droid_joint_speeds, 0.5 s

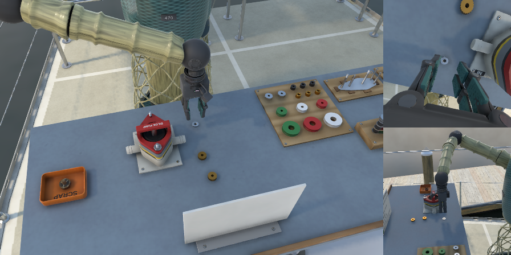R joints 112 23 68 114 104 71 -103, 609 57 87, 0 -1 -100, 14 -99 1, 36. Torso joints 598. Base. Camera 1305 -16 879, -62 6 -78, 10 100 0

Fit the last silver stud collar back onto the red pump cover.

[-0.04, -0.03, -0.04, 0.01, -0.06, -0.05, 0.05, 0.67, 0.000, 0.000, 0.000, 0.000]
